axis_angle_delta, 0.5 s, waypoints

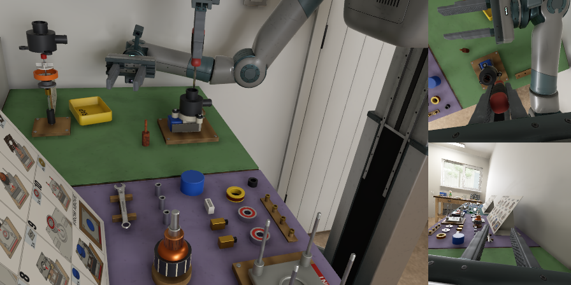R 655 -155 154, 26 97 0, 97 -26 0, 50. L 458 -220 216, 0 0 -100, -24 -97 0, 29. Base. Camera 734 712 484, -31 -82 -48, -95 30 10

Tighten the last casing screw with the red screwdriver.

right position: 0.0 0.0 0.0
left position: 0.0 0.0 -1.1; rotation: 0.02 0.01 1.00 6.9; gripper: 0.0
base: 0.0 0.0 0.0
